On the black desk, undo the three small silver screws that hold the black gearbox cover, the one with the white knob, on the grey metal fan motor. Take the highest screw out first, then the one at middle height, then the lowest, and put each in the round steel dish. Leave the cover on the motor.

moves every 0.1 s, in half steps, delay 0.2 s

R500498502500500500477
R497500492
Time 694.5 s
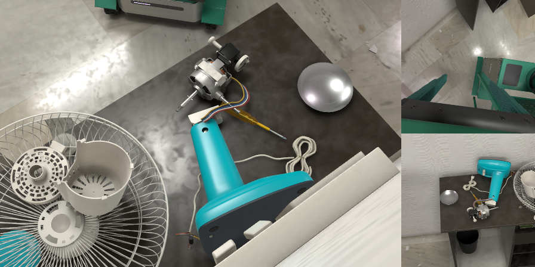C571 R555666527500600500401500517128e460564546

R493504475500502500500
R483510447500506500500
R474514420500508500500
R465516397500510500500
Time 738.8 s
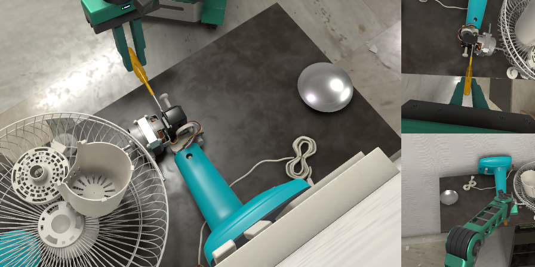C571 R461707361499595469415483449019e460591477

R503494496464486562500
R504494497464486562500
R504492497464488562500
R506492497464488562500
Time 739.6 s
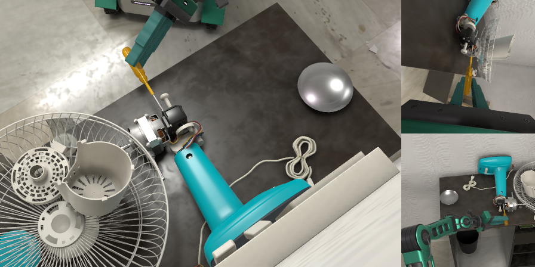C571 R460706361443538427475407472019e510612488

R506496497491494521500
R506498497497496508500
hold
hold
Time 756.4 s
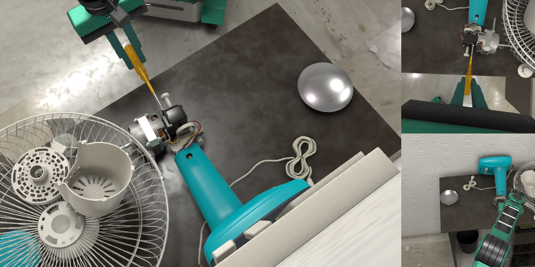C571 R462706362530595494414524454017e422604464

R499498504535510436500
R499500504535510436500
R499498504535510436500
R500500502535512436500
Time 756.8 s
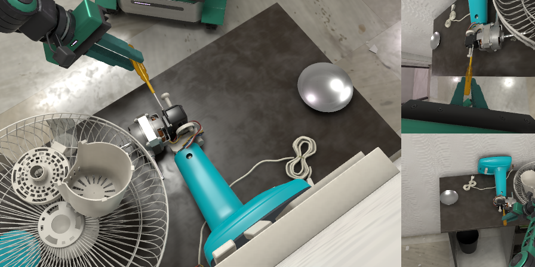C571 R462705362564576511429564469017e399627455

R501498504537512434500
R501500504537512434500
R499500504530510443500
R499500504521506460500
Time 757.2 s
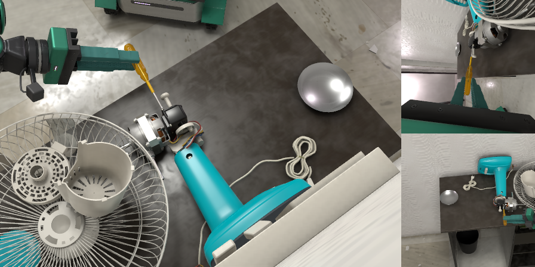C571 R462705362593530520470595498017e383672451

R502500502513504479500
R504498503505502493500
hold
hold
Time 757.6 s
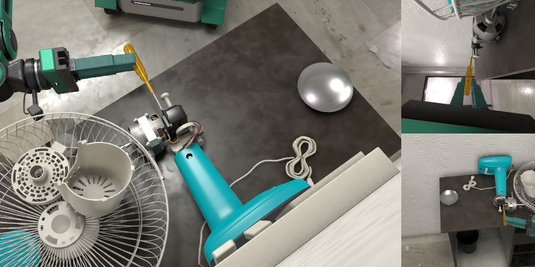C571 R462705362598504519493599512017e382686452

hold
hold
R501498504498504502500
R502498502
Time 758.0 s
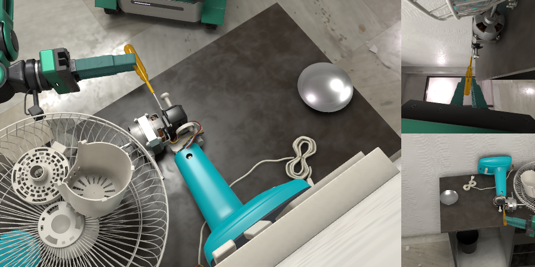C571 R462705362598504519494599512017e382686452

R500498500500502500500
R503498496
R503498494500502502500
R503498494492502513500
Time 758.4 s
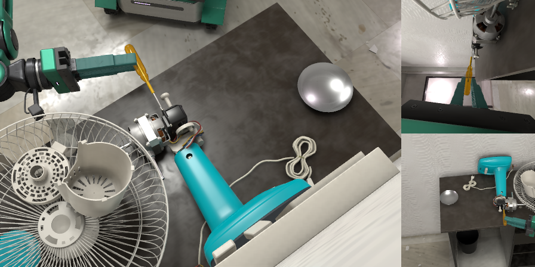C571 R462705362598504519494599511017e382686451

R503500496484500526500
R503500496476498543500
R503498496468496556500
R503496496466496562500
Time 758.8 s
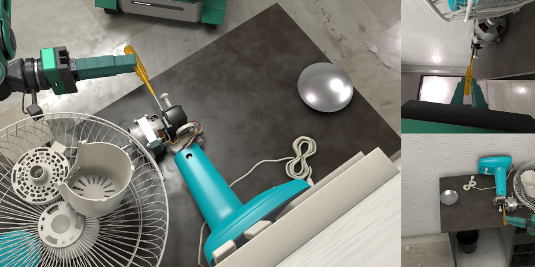C571 R462706362596518521481598503017e384674450

R503498494463494564500
R503498494461492563500
R505498495461492563500
R504498497462494562500
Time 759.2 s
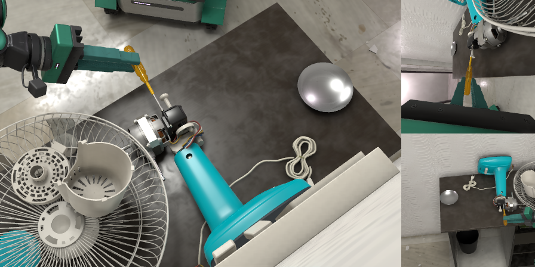C571 R462706362581556518447583483017e389648451

R503498496462492562500
R503498494464490562500e644402527
R503496494463490564500e653420530
R503498494464490560500
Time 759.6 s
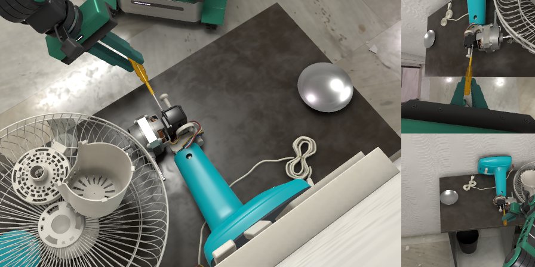C571 R462706362543590500418539459017e419606462

R503496494464490560500
R503496494464490560500
R505496495464490562500
R503496494462488562500
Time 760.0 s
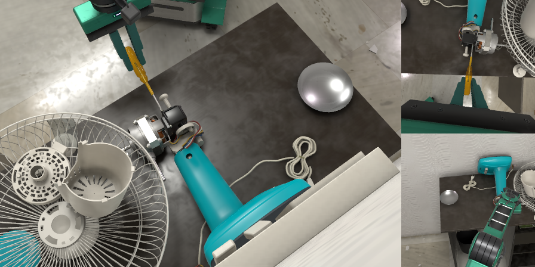C571 R462706361502598478414490450017e449592474

R504496497462488562500
R504496497464486562500
R504494497464488562500
R504494497466488562500
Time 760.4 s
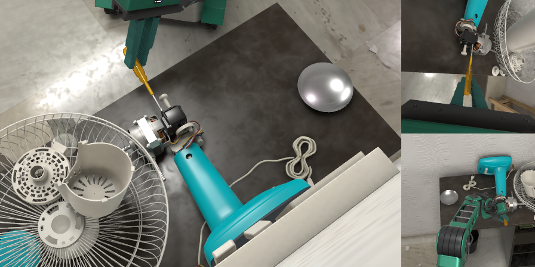C571 R461706361463580453432443454017e475594481

R504494497465488564500
R504496497465488564500
R504496497466488562500
R504496497471490553500
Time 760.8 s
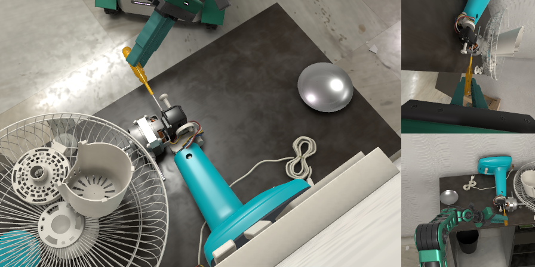C571 R461706361439544434469410469017e500610480

R504498497481492540500
R504498497489494523500
hold
hold
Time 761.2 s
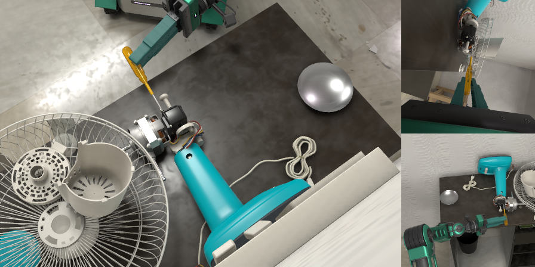C571 R461705361434511426500401486017e513628479

R502498502
R499498506502500498500
R499496508508502487500
R499498508516504472500
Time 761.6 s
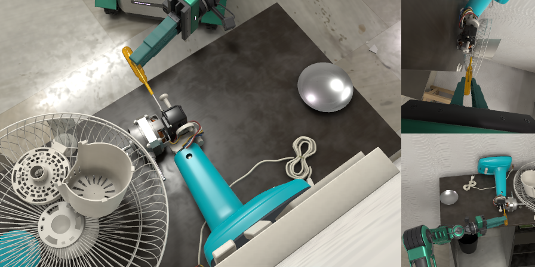C571 R461705361434507425503401487017e514630479

R497498506526508455500
R499500504534510442500
R501496504539510433500
R504496503539508431500
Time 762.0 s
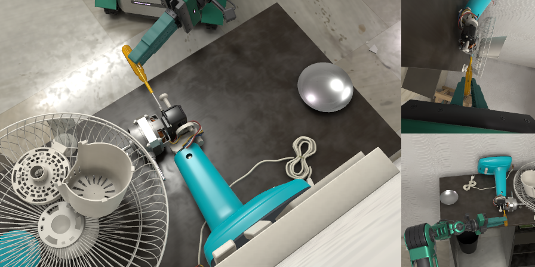C571 R460706362436533431479406475017e500610481

R502496502539508433500
R502498502539508433500
R502498502537508432500
R502496502535510434500
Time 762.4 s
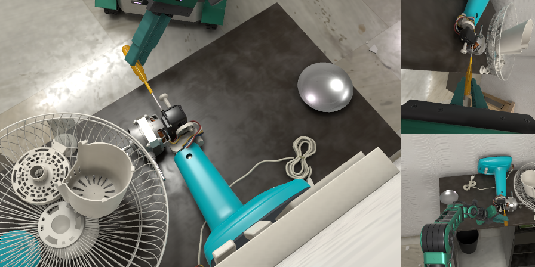C571 R461706362455572447442431457017e479595482

R500496502535510436500
R500498502534508438500
R497500504534508438500
R497502504534508440500
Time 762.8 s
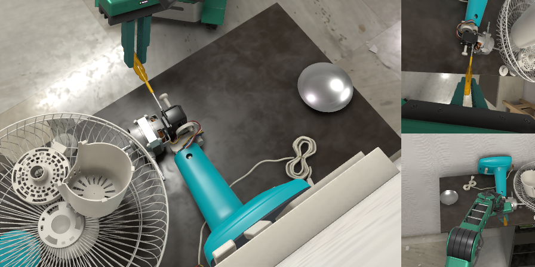C571 R462705362491595472417478450017e453591476

R497502504534510438500
R498502502535510436500
R496500501535510434500
R497500504537510434500
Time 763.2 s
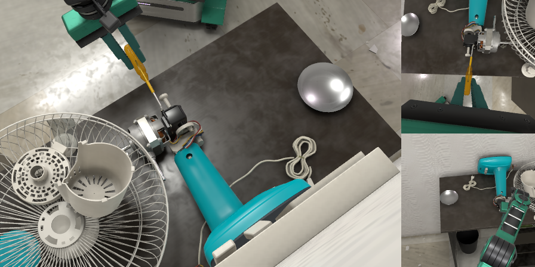C571 R462705362531595495414526455017e424602465

R496500503537510434500
R497502504535510436500
R497502504537510436500
R501502506537510434500e472710468
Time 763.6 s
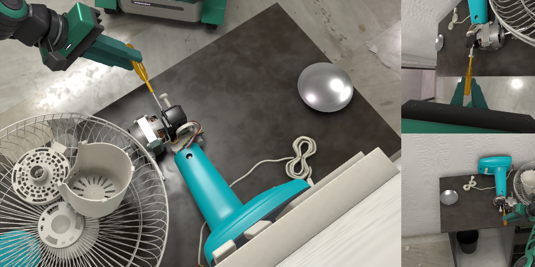C571 R462705362570571513434570473017e395632454

R501504506539510433500
R501502506534510442500
R501504506526508457500
R503500506514504474500
